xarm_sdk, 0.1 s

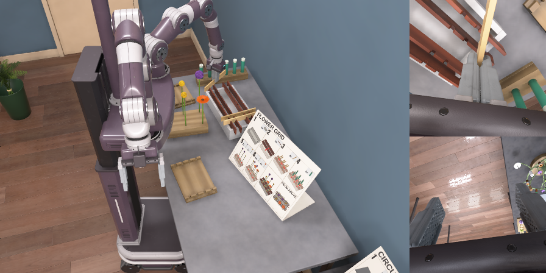R 103 -497 575, 5 -35 -94, 99 14 0, 94. L 336 511 168, -1 0 -100, -81 59 0, 5. Base. Camera 276 -1140 1442, 0 69 -72, 100 0 0
right.set_servo_cartesian([102.7, -496.9, 574.9, -179.8, 20.7, 97.9])
right.set_gripper_position(850)
left.set_servo_cartesian([336.4, 511.3, 168.5, 179.8, -0.3, -126.0])
left.set_gripper_position(45)
base.move(0.0, 0.0, 0.0)

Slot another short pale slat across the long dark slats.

right.set_servo_cartesian([102.8, -497.1, 574.8, -179.9, 20.7, 97.9])
left.set_servo_cartesian([365.9, 484.9, 168.5, 179.8, -0.3, -135.0])
left.set_gripper_position(0)
base.move(-0.2, 0.1, 0.0)
